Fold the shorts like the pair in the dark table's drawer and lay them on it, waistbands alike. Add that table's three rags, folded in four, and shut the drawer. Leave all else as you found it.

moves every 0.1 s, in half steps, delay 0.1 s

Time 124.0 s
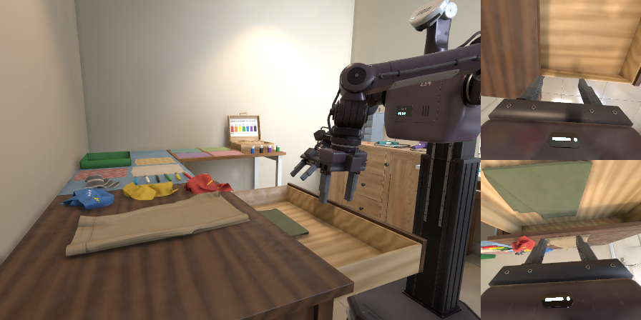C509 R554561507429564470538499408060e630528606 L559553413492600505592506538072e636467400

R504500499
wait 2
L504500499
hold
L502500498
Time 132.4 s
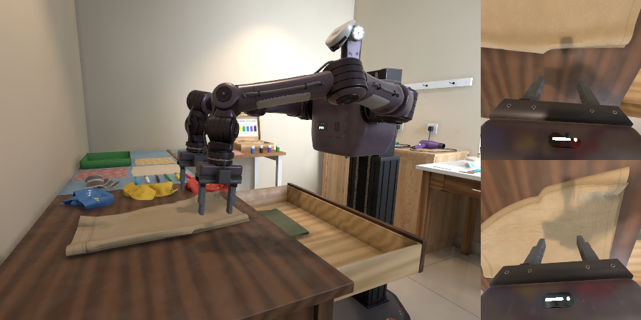C509 R454563471491599496591510539063e510489528 L477563418490599496591510539066e558479420

B531480500
B526482500
B521485500
B516489500
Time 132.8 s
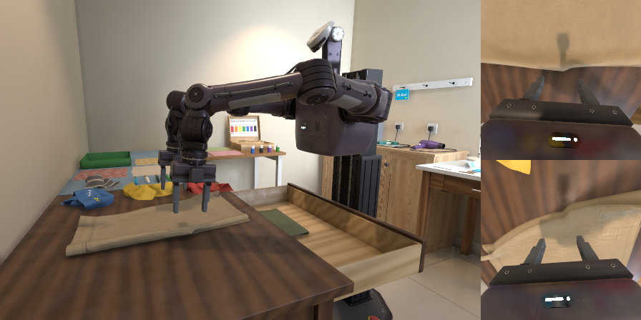C509 R439563474491600496591510539063e496488531 L463563420490599496592510539066e543479422

B511493500
R511498506 B505497500
hold
R509498506
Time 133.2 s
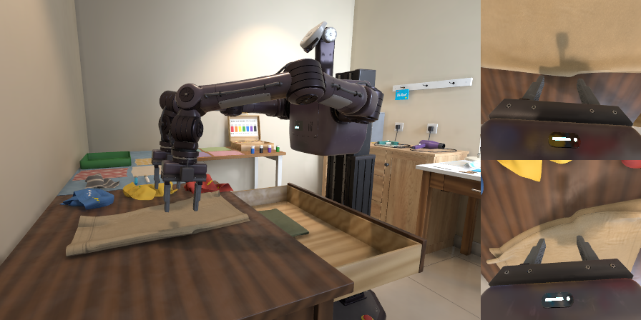C509 R436563475491599496591510539063e491488532 L459563421490599496591510539066e540479423

hold
hold
hold
hold
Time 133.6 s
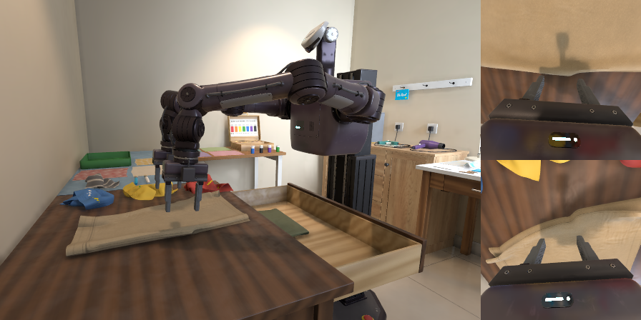C509 R436563475491599496591510539063e492489532 L460563421490599496592510539066e540479423

R505498505
hold
hold
hold
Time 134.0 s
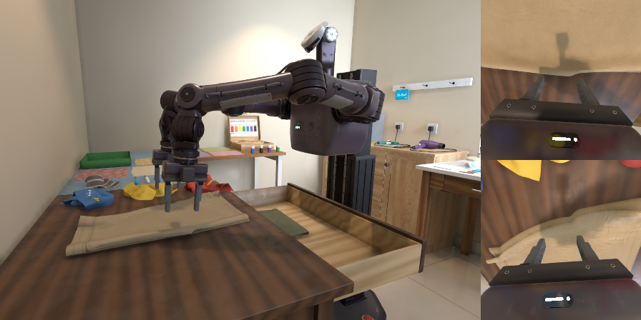C509 R436563474491599496591510539063e492489531 L460563421490599496591510539066e540479423

E509501
E528504
E546507
E548508
hold
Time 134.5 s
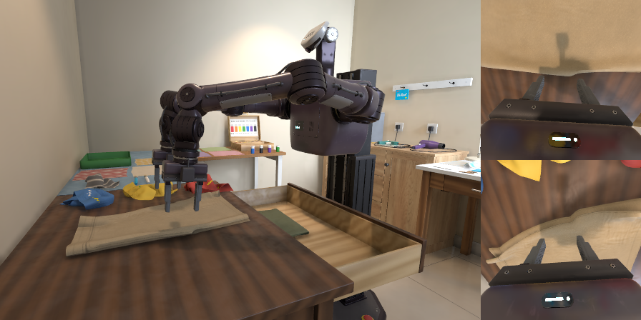C509 R436563474491599496591510539063e492489531 L460563421490599496591510539066e540479423

hold
hold
hold
hold
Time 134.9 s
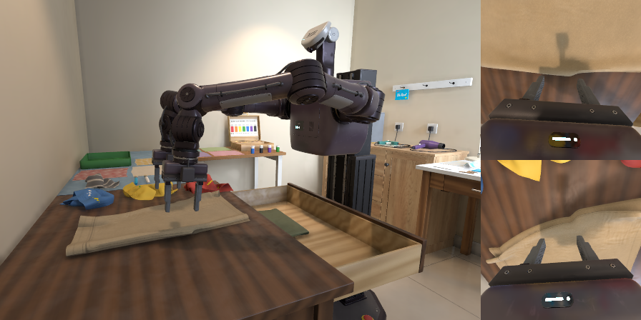C509 R436563474491599496591510539063e492489531 L460563421490599496591510539066e540479423

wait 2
R507504505497500497500 L500502504503500499500
R507508505492500492500 L500508506505500498500
R507514503489500489500e502508494 L498514506508500497500
R507520505486500488500e504514495 L497518507510502496500
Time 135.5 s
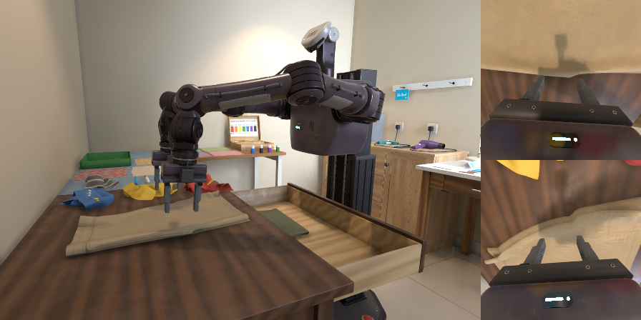C509 R436565474496600492592507539063e492489531 L459565422492600500592507539066e538481425

R506522502485500485500e510522487 L497522507510502496500
R509528504485500483500e511522483 L497526507510500496500
R509524499488500488500e507520494 L500528506508500497500
R507522503490500492500e500516504 L501524503505500498500
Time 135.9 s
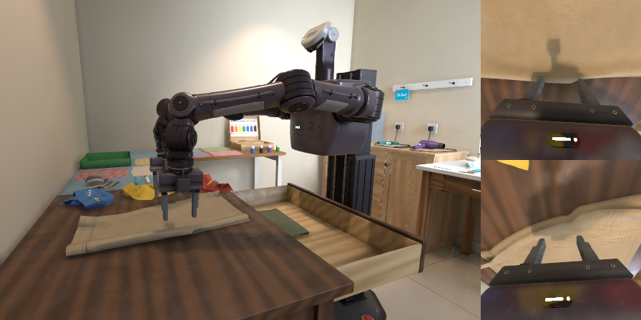C509 R436570473506598482592502539063e494493529 L457570422495600507592501539066e534486431

R507528505e498514506 L504526502503500499500
R507528505e496512505 L505526504
R507520505e499512502 L506522502
R507514505e500510500 L506516502
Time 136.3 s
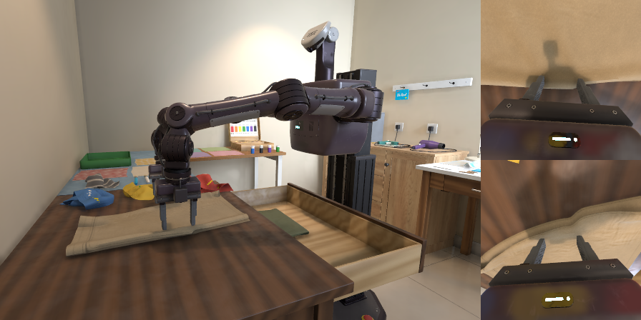C509 R436576473509597479592500539063e493495531 L457576422496599509592500539066e532491434

Re501506498 L506506502500500500497
hold
hold
hold
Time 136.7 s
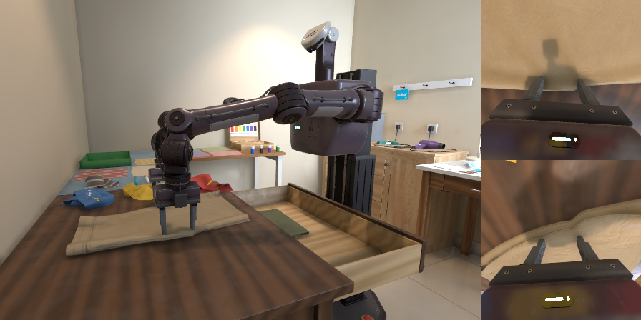C509 R436578473509597479592500539063e493496531 L457578422496599510592500539063e531492435

hold
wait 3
L509498504
L511498505
hold
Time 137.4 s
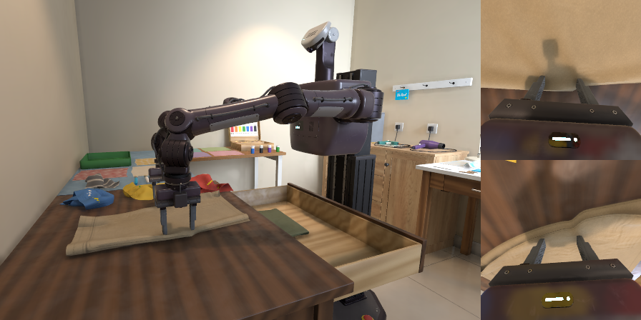C509 R436578473508597479592500539063e493496531 L457578422496599509592500539063e532491434

hold
hold
R507500505
R507504505 L507502505
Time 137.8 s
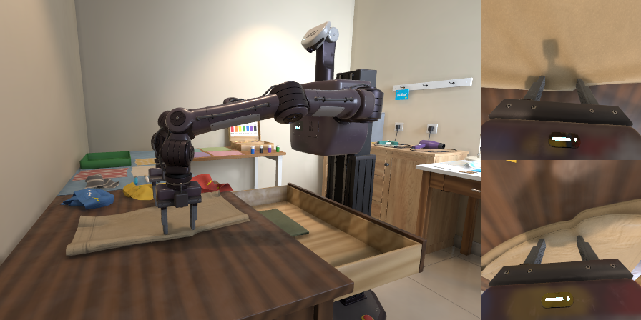C509 R436578473508597479592500539063e493496531 L457578422496599509592500539063e532491434

R509506504 L507504505
R509506504 L507504503
R507506505 L507502503
R507506503 L507504503
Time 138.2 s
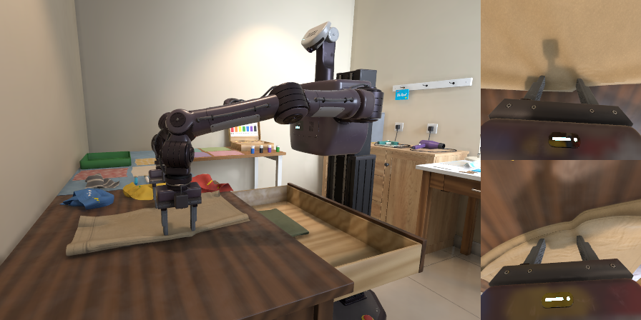C509 R436579473508597479592500539063e493497530 L457579423496599509592500539063e532492434

L505506504
L505506504
hold
R507506503 L507504503
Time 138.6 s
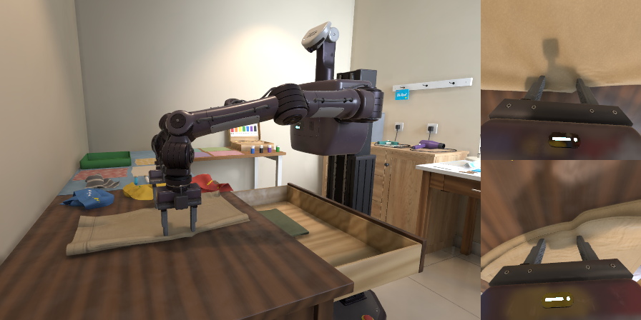C509 R436579473508597479592500539063e493497530 L457579423496599509592500539063e531492435

R507506503500500500490 L507506503500500500490
L506506502500500500490
L506504502500500500490
hold
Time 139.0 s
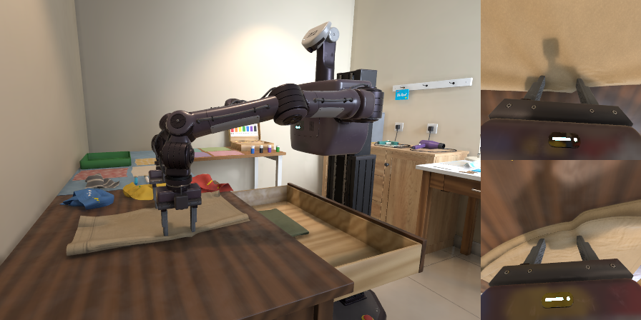C509 R436579473508597479592500539063e494497529 L457579423496600509592500539053e531493435

L506506502
hold
R507506505500500500490 L506506502502500501490
hold
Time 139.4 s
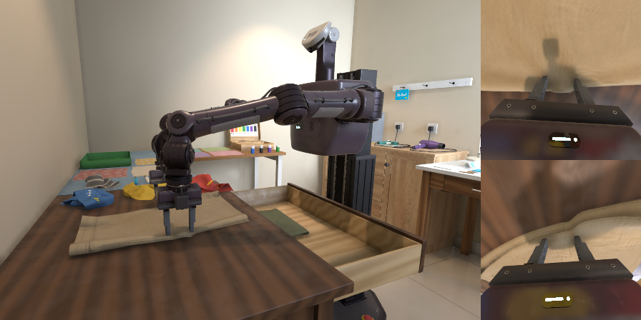C509 R436579473509597479592500539043e494497529 L457579423496599510592500539043e531493435

R505506504
hold
R505506504500500500490 L504506502500500500490
hold
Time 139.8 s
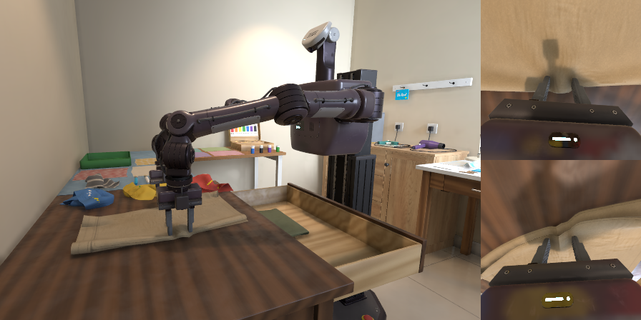C509 R436579473509597479592500539034e494497529 L457579423496599510592500538034e531493435

hold
hold
R505506504500500500490 L504506502499500502490
hold
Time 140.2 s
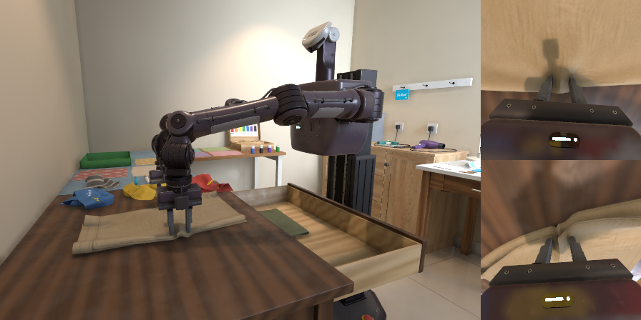C509 R436579473509597479592500539025e494497529 L457579423496599510592500538025e531493435

hold
hold
R505506504500500500490 L506506502500500500490
hold
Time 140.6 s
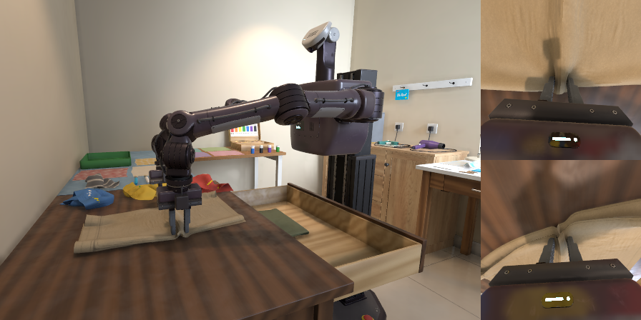C509 R436579473509597479592500539015e494497529 L457579423496599510592500538016e532493434

R507506505500500500497 L506504502500500500497
hold
R507506505500500500493 L506506502500500500493
R507506505500500500493 L506506502500500500493
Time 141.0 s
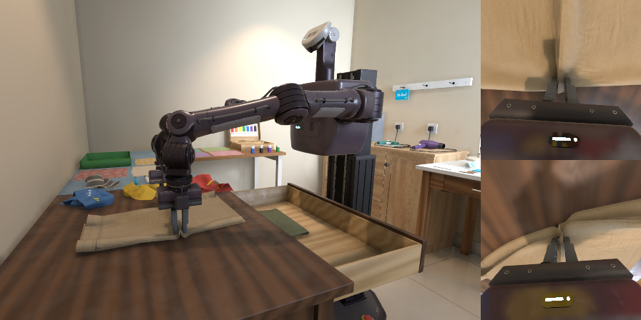C509 R436579473508597479592501539008e494497529 L457579423496599510592500538009e532492434

L506506500500500500495
R508508506 L506506500500500500495
L506506502500500500495
L506506502
hold
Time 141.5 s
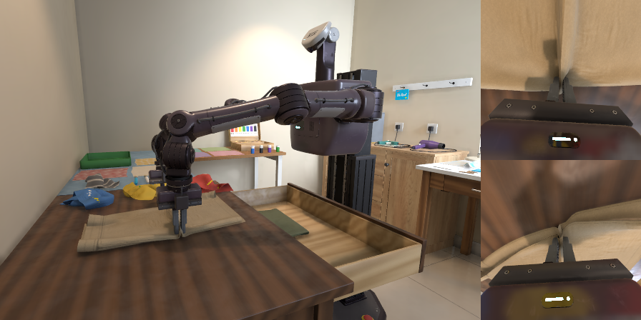C509 R436579473508597479592501539008e493497530 L457579423495599510592500538007e532492434

R508506506
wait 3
R507508505
hold
hold
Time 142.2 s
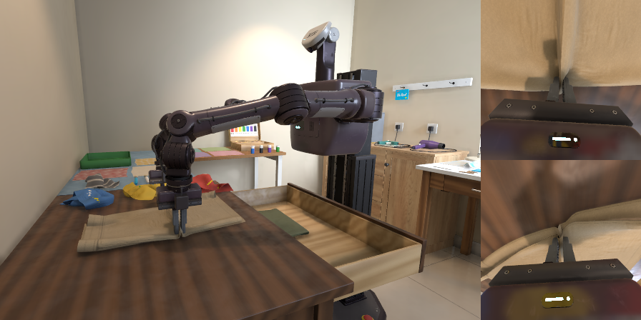C509 R436579473508597479592501539008e494497529 L457579423495599510592501538007e532492434

R508506506 L506508502
hold
hold
L506506502
